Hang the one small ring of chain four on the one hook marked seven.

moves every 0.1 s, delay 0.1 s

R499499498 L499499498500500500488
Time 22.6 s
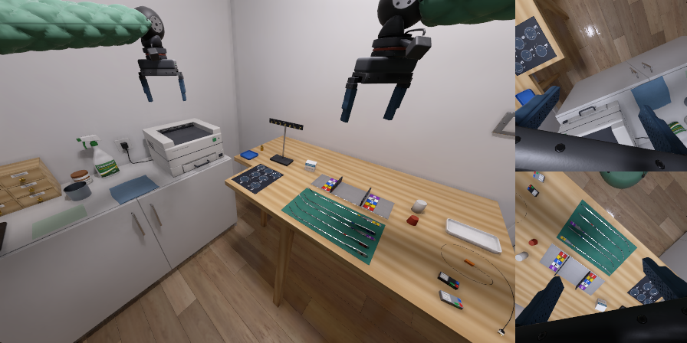C532 R570531359500600500401500484110e666480276 L417531423500600500401500484110e361494310

L503501499500501500500
L509505500500503500476
R499498499 L519513501500505500500
L530521503500508500488
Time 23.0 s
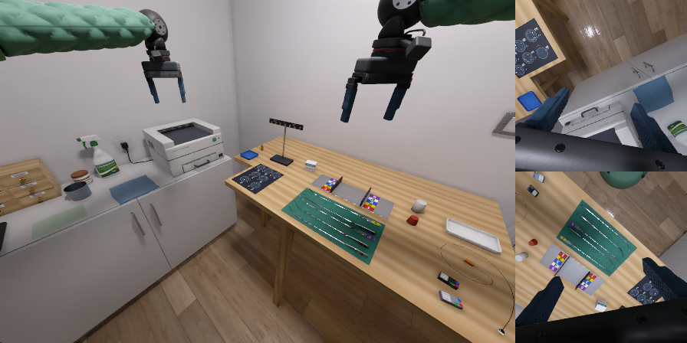C532 R570531359500600500401500484110e666480276 L420534424500600500401500488086e362495311

L537527505500510500500e519512523
L540530505500511500489e521512523
L538531504501511499500e520514523
L538534504501511499488e521517525
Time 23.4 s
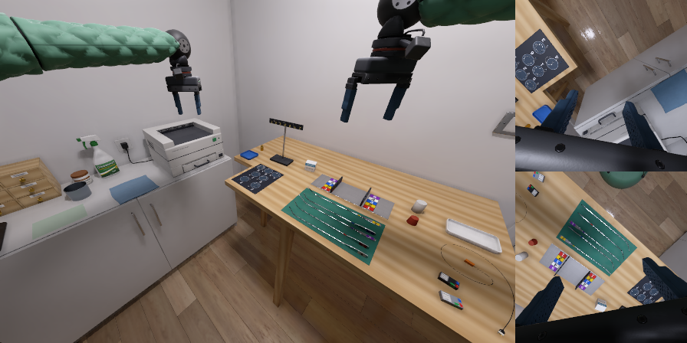C532 R570531359500600500401500484110e665480276 L436546426499600500400499503063e368498318

L536534503500511500500e521519525
L536536503500511500488e523519525
L534537504500511499500
L532537504500511499488
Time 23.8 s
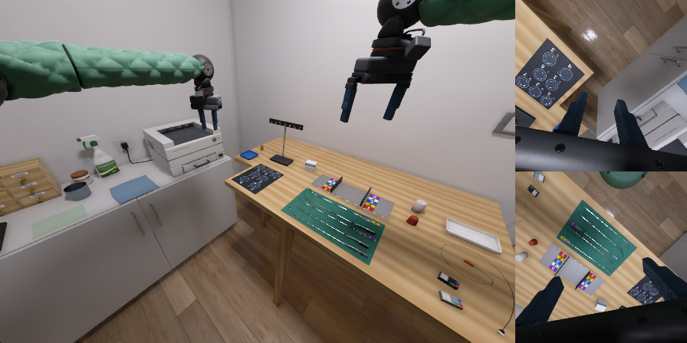C532 R569531359500600500401500484110e665480276 L453562429499600500402499520039e375504326

L531540503501511500500e522524523
L529540503501511500488e522523521
L526542502500511499500e521526521
L524545502500511499500e520529520
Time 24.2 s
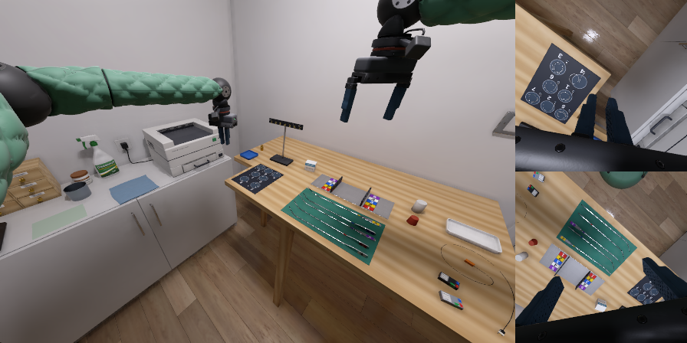C532 R569531359500600500401500484110e665480276 L467581431500600500407500536015e382512334

L520545502501511500500e518530518
L518547501501511500500e518530517
L514547501500511500500e516531515
L511547500500511499500e515533515
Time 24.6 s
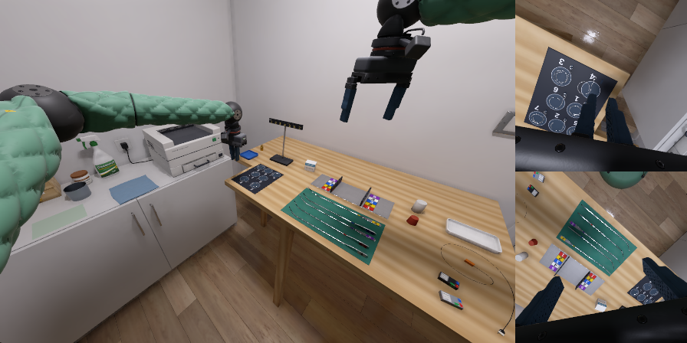C532 R569531359500600500401500484110e665480276 L475602432500600500414500552015e388523340

L506542500500510499500e512530512
L503535499501510500500
L502525499501509500500
L501515499500506500500
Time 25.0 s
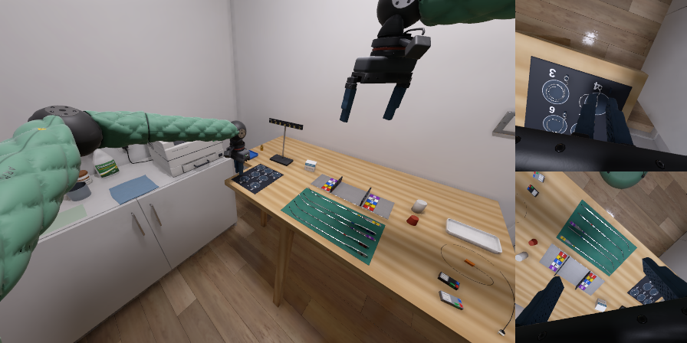C532 R569531359500600500401500484110e665480275 L478620432500600500424500565015e391534344

L499506499500503500500
L499502498
hold
L499498499
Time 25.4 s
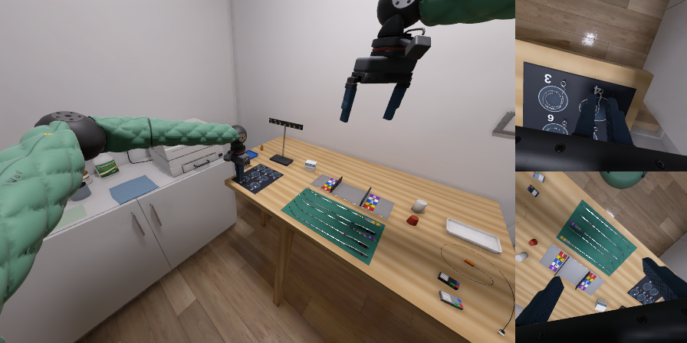C532 R569531359500600500401500484110e665480275 L479624432500600500426500568015e391537345

hold
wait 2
L498497498
hold
L499497498
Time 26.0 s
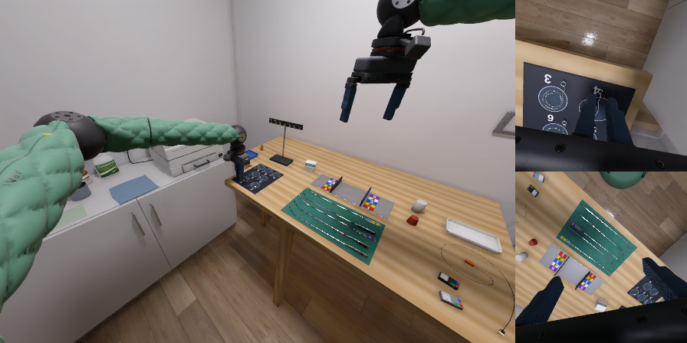C532 R569531359500600500401500484110e665480275 L478623432500600500426500568015e391537345

hold
hold
L499504498
L499509497
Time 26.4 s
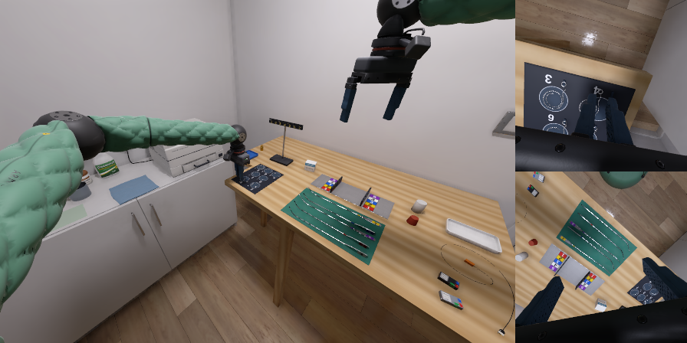C532 R569531359500600500401500484110e665480276 L478623432500600500426500568015e391537345

L499514497e507510504
L499515497
L500514497
L499511498
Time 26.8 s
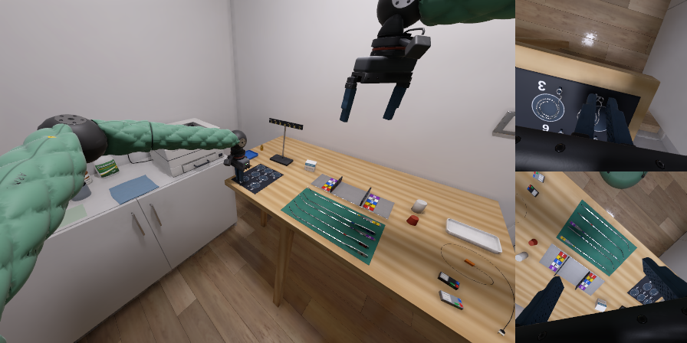C532 R569531359500600500401500484110e665480275 L478630431500600500426500568015e391539345

L499507498
L499503498
L499502498
hold
L499502499500500500497
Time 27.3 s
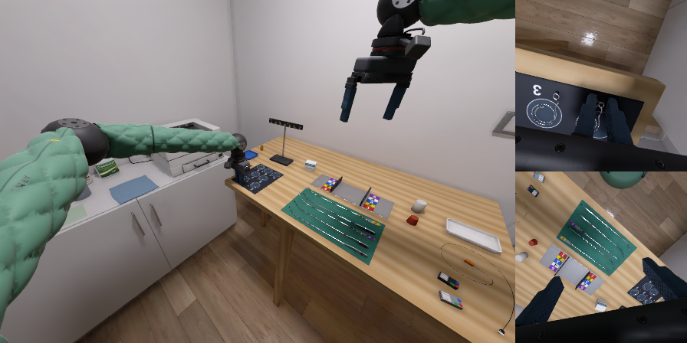C532 R569531359500600500401500484110e665480276 L478632431500600500426500568015e391541346

L499502499500500500496
hold
L499502499500500500497
hold
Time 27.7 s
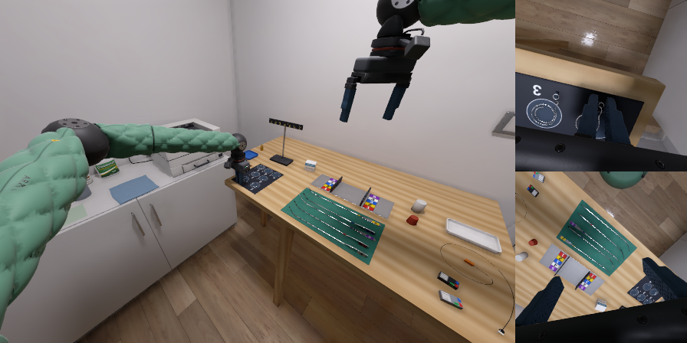C532 R569531359500600500401500484110e665480276 L478632432500600500426500568008e391541346

hold
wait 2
L500499498500500500496
L500497498500500500497
L500498498
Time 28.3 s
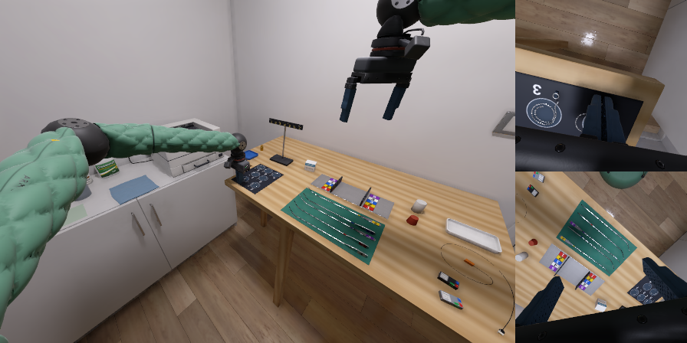C532 R569531359500600500401500484110e665480276 L478632431500600500426500568001e391541346

hold
hold
hold
L499498499500500499496
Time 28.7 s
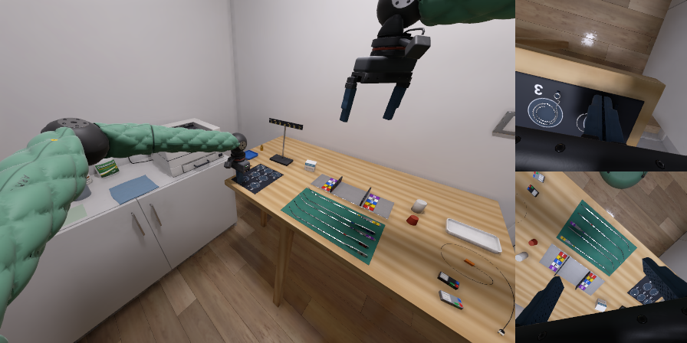C532 R569531359500600500401500484110e665480276 L478632431500600500426500568001e391541346

hold
hold
L499498499500500500509
L499498499500500500490
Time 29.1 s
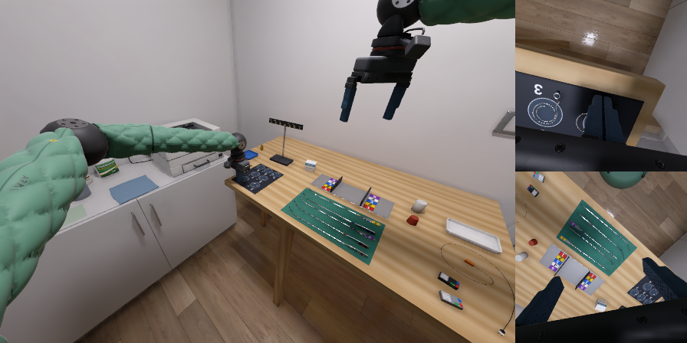C532 R569531359500600500401500484110e665480276 L478632431501600500426501568001e391541345

hold
L499499498501500500509
hold
L499498499500500500490
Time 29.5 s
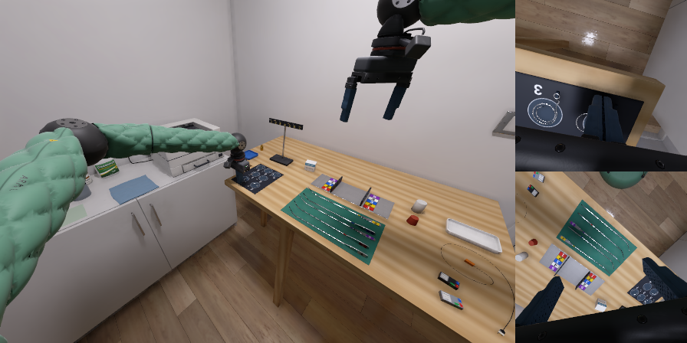C532 R569531359500600500401500484110e665480275 L478632431500600500426500568001e390541345

L500498499500500500517
hold
hold
hold
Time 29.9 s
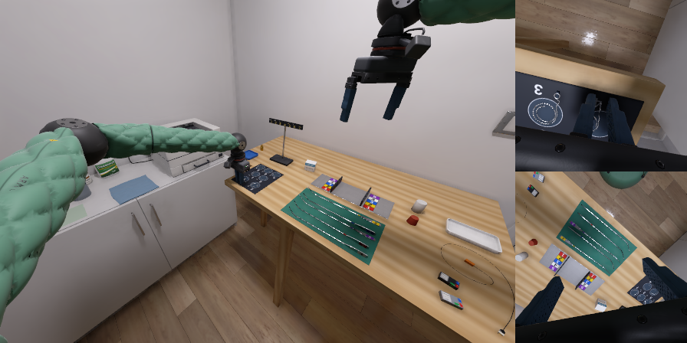C532 R569531359500600500401500484110e665480275 L478632431500600500426500568018e390541345

L499498499500498500500
L500497500500492500500
L501496502500484500500e512501505
L501495501500472500500e511498504
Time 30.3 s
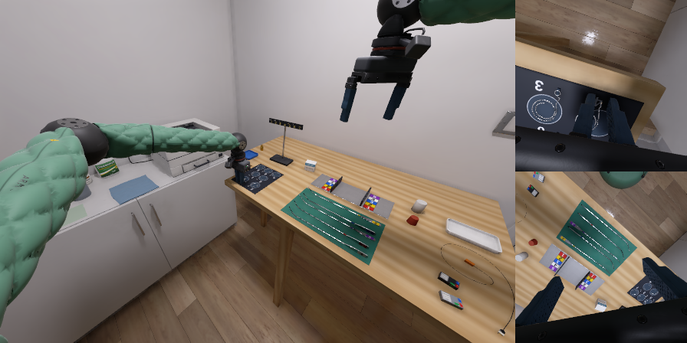C532 R569531359500600500401500484110e665480275 L479631431500600500421500561018e391541345

L499496500500461500500e509498503
L498499499500454500500e509498503
L499499500500450500500
L499498499500451500500e510497503
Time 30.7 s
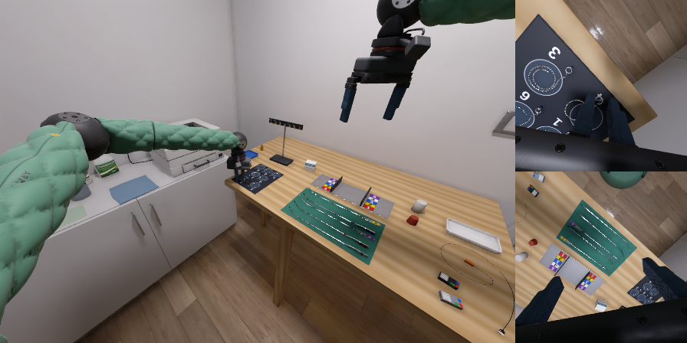C532 R569531359500600500401500484110e665480276 L479631432500600500400500504018e393537346

L499498498500454500500
L500497498497466498500
L500497498493478496500e507510504
L499497499490485494500
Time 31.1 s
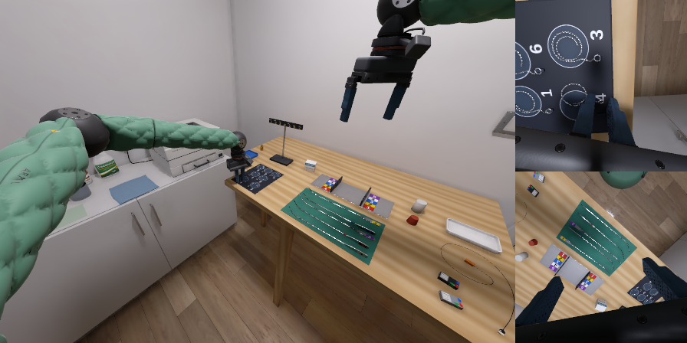C532 R569531359500600500401500484110e665480276 L479630432503600497415500447018e394535346

L501496498489488491500
L500497497488490489500
L500496498487492489500
L500497498487493488500
